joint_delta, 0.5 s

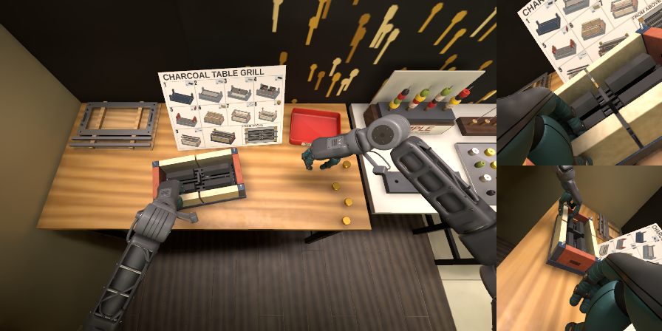R joints 34 50 -43 98 86 -68 -52, 499 -207 192, 0 0 -100, 18 98 0, 20, tips 15 29 124, 24 65 125, 6 64 125, -10 40 66. L joints -15 21 -17 121 -9 -69 38, 425 223 91, 3 2 -100, -98 -19 -3, 17, tips 15 -30 124, 24 -61 125, 6 -62 125, -10 -42 56. Torso joints 724. Base. Head 0 66. Camera 219 0 824, 40 0 -91, 0 -100 0

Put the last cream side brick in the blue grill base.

R500500500500500500500499t500500500m499500500r500500500 L500499499497498503501507t500504500i500496500m500496500r500500500 B500500500
